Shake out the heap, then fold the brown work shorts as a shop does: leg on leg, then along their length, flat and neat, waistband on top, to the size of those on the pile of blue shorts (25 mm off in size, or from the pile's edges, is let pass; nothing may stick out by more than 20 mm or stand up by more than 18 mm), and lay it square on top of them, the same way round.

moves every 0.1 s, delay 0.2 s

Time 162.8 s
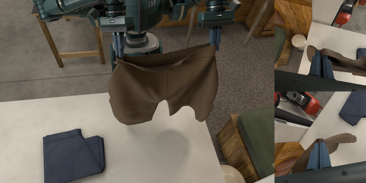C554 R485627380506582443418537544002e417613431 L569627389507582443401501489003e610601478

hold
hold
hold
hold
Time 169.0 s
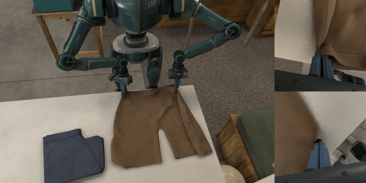C554 R480764438504594467417522552002e412686430 L564764447504594467401500489002e626677479

hold
hold
hold
R500499500500500500518 L500500500500500500517
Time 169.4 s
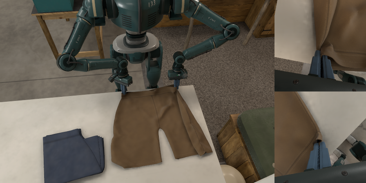C554 R480766438504594467417521552002e413687431 L564766448504595468401500489002e626679480

hold
R499500500
hold
hold
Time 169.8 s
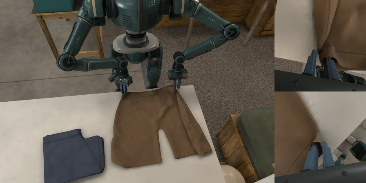C554 R480766438504594467417521552020e412686431 L564766448504595468401500489019e626679480

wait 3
R500499505502500500500 L499499506502500501500
R500497511505500500500 L498497511504500501500
R499494512506500501500e501495497 L499495512505500501500
R499491509505500501503 L499492509505499500503
